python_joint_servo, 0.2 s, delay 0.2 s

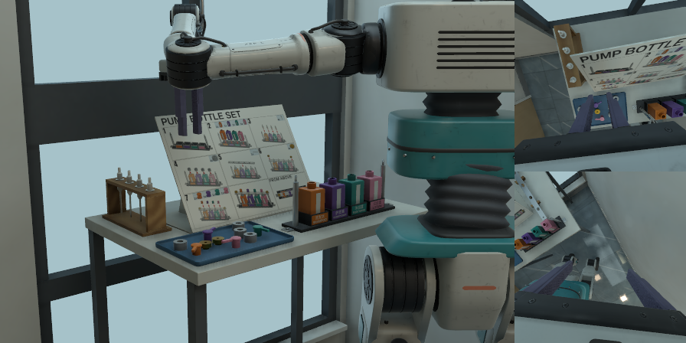R joints 149 47 -110 115 -45 98 -117, 315 -199 420, 0 0 -100, 0 -100 0, 128. L joints 108 109 -91 106 -90 108 36, 257 571 240, 0 -1 -100, 63 -78 1, 30. Torso joints 389. Base. Camera -1287 417 465, 98 0 -21, 0 -100 0
right.servo_j([2.605, 0.827, -1.919, 1.999, -0.779, 1.711, -2.036])
right.gripper.move(0.128)
left.servo_j([1.889, 1.901, -1.580, 1.853, -1.573, 1.882, 0.634])
left.gripper.move(0.030)
torso.move(0.389)
base.move(0.000, 0.000, 0.000)

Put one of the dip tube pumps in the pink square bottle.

right.servo_j([2.603, 0.828, -1.921, 2.004, -0.783, 1.706, -2.034])
left.servo_j([1.721, 1.939, -1.569, 1.600, -1.621, 1.719, 0.338])
torso.move(0.392)
